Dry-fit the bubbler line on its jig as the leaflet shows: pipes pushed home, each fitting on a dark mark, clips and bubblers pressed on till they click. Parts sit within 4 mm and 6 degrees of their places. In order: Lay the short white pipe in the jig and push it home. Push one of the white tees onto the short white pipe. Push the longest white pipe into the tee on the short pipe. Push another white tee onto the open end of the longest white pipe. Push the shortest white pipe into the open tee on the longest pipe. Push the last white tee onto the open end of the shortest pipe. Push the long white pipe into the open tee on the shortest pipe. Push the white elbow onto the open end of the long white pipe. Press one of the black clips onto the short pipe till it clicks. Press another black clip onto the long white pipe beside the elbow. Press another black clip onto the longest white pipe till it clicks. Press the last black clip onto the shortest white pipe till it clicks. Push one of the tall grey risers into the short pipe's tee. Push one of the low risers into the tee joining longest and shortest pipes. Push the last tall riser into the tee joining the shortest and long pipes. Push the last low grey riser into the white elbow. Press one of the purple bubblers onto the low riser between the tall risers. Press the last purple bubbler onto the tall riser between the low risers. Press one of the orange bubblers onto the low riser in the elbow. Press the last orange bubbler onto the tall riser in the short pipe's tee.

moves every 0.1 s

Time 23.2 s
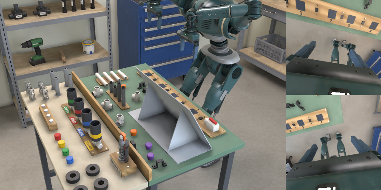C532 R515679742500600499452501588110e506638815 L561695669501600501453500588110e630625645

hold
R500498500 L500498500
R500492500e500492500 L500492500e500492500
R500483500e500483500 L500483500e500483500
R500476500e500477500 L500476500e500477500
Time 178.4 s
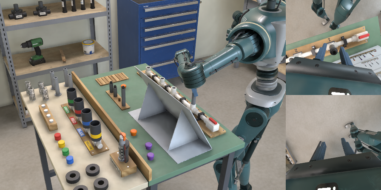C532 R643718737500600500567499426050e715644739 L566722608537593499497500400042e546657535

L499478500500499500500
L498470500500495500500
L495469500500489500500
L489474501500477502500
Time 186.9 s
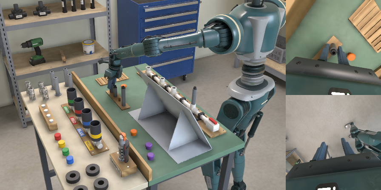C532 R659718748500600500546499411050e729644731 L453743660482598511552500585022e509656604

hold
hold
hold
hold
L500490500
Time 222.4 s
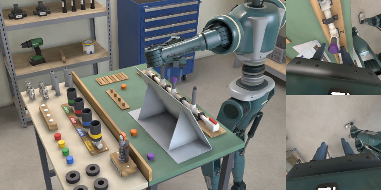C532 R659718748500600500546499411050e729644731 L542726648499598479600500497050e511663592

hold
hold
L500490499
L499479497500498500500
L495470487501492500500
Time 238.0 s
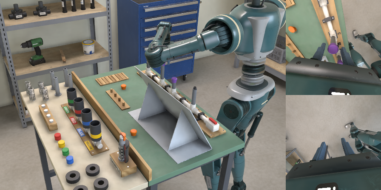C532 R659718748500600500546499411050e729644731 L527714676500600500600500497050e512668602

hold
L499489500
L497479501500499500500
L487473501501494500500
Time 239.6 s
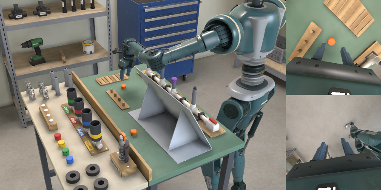C532 R659718748500600500546499411050e729644731 L471736673484598510556500583050e514672601

L491525499501494502500
L497512500
L500504501
L500501500
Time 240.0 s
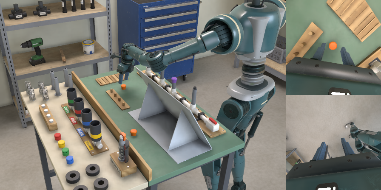C532 R659718748500600500546499411050e729644731 L470741673483598510553500585050e515674603

hold
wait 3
L500505500
L500512500
L500519500501500500500
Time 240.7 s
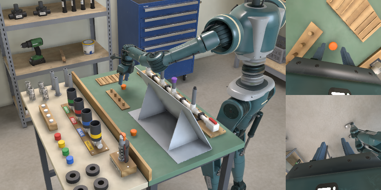C532 R659718748500600500546499411050e729644731 L470743673483598510553500585050e515675603

L500523500
L500519500
L501512501500500501500
L500506500
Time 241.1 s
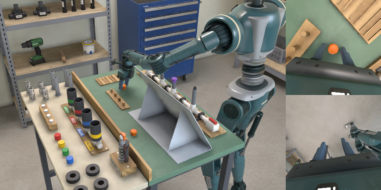C532 R659718748500600500546499411050e729644731 L470751674482598511553500585050e517678605

hold
hold
L500500500500500500460
L500500500500500500460
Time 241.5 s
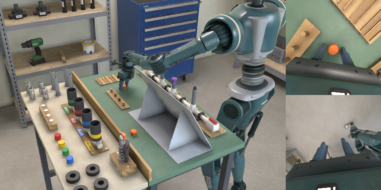C532 R659718748500600500546499411050e729644731 L470752673482598511553500585044e517679605

L500500500500500500460
L500500500500500500460
hold
hold
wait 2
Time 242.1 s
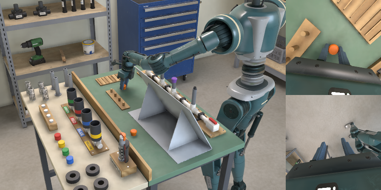C532 R659718748500600500546499411050e729644731 L470752673482598511553500585030e517679605

L500489501
L502478502
L509467510500503500500
L520463521500508499500
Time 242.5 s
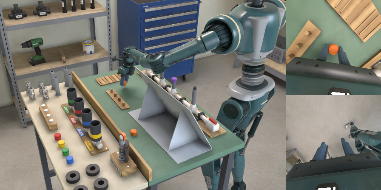C532 R659718748500600500546499411050e729644731 L471744675482598512554500584030e515676603

L530463533500512500500e495489511
L539467541500515500500e497492519
L542469545500517499500e499494526
L542468545500517499500e500493530
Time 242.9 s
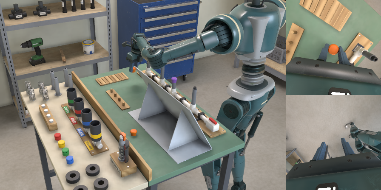C532 R659718748500600500546499411050e729644731 L486729691485598515570500571030e514673610

L541466544500517500500
L540467542500516500500
L535477536500514500500
L528489529500511500500
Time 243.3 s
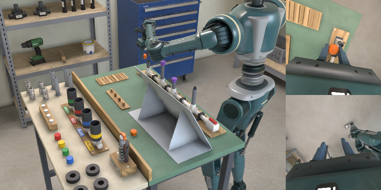C532 R659718748500600500546499411050e729644731 L503716708489598518585500553030e515669624

L517503518500507499500
L508511509
L503510502500501500500
L500504500
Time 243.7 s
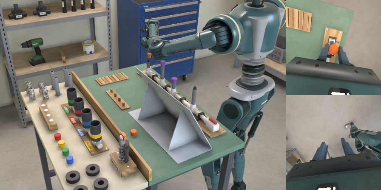C532 R659718748500600500546499411050e729644731 L508719713491598518588500547030e517671628

hold
hold
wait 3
L500505500
L499511499499500500500
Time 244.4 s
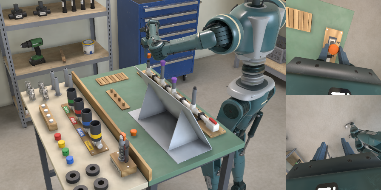C532 R659718748500600500546499411050e729644731 L507719713490598518588500547030e517671628

L499515499
L499515500
L500514500
L501512500
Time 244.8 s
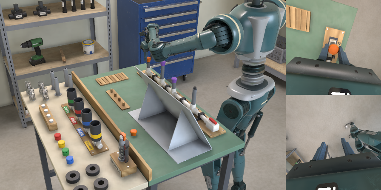C532 R659718748500600500546499411050e729644731 L507726712490598517588500547030e519673628

L501510500
L501512499
L501513499
hold
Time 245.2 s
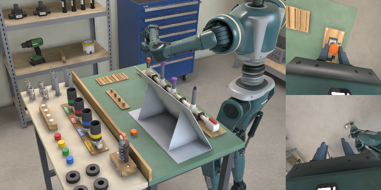C532 R659718747500600500546500411050e729643731 L507726713489598518588501547030e519674628

hold
L501506499
L501501499
L500498499
L500497499
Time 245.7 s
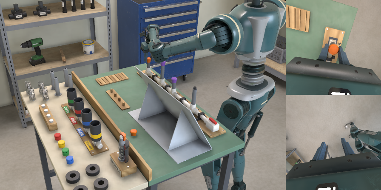C532 R659718748500600500546499411050e729644731 L507726713490598518588500547030e519674628

L500496499
hold
hold
hold
L501500500
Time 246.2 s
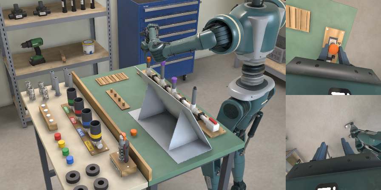C532 R659718748500600500546499411050e729644731 L507725712490598518588500547030e519673628

hold
hold
L501500499
hold
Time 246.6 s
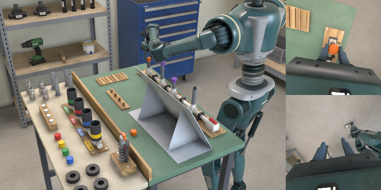C532 R659718748500600500546499411050e729644731 L507725713490598518588500547030e519673628

hold
hold
L500503500
L500506500e499498500
Le499498500
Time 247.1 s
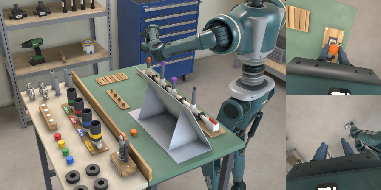C532 R659718748500600500546499411050e729644731 L507726713490598518588500547030e518673628

L500501499500500500520
hold
hold
hold
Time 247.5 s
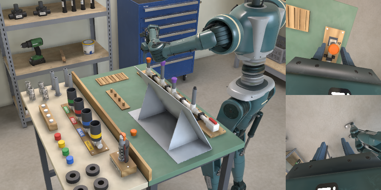C532 R659718748500600500546499411050e729644731 L507726712490598518588500547050e518673627

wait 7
L499500500
hold
hold
hold
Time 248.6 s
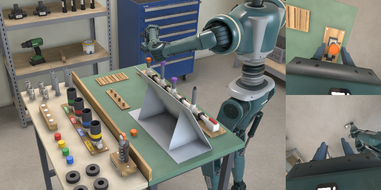C532 R659718748500600500546499411050e729644731 L507726712490598518588500547050e518673628

L500489499
L498479496
L490472486500499500500
L481472472499498499500
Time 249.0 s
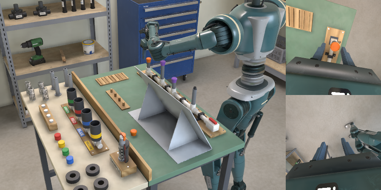C532 R659718748500600500546499411050e729644731 L506719710490598518588501548050e516670625

L471475457499498499500
L464480447499498499500
L461485442499498500500
L461488442499498500500
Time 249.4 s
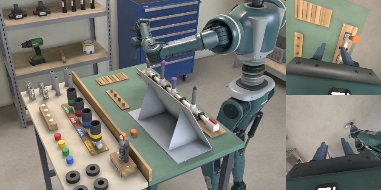C532 R659718748500600500546499411050e729644731 L492710689490598517586500550050e511666607

L462491441499497499500e497486453
L461492441499497499500e499484457
L461493440499497499500
L462495439498497499500
